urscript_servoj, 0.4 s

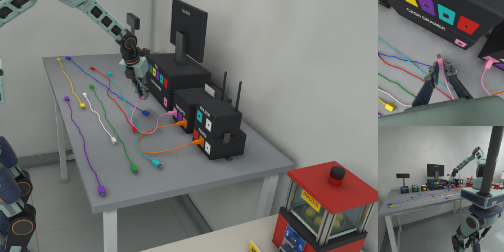R joints 44 52 44 99 -33 26 -34, 626 -41 931, 34 24 -91, 69 -72 6, 15. Torso joints 418. Base. Camera 154 -1439 1547, 40 79 -46, 91 -41 8
servoj([0.7634, 0.9026, 0.7680, 1.7292, -0.5713, 0.4506, -0.5948])
rq_move(228)
set_torso([0.418])
set_base([0.000, 0.000, 0.0000])

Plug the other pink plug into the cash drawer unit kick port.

servoj([0.6275, 0.7864, 0.5835, 1.8112, -0.5074, 0.2938, -0.2867])
rq_move(255)
set_base([0.000, 0.000, 0.0003])
